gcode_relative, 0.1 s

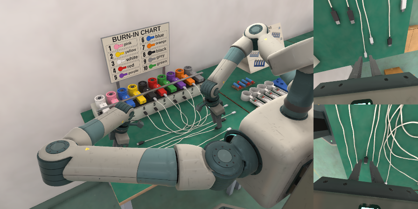R 432 -125 843, -4 -29 -95, 99 -15 0, 31. L 500 438 859, 3 30 -95, -99 11 0, 26. Base. Camera -161 535 1657, 70 -35 -62, -49 -87 -5

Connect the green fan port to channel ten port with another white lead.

T2 G91 G1 X0.1 Y3.3 Z-3.8
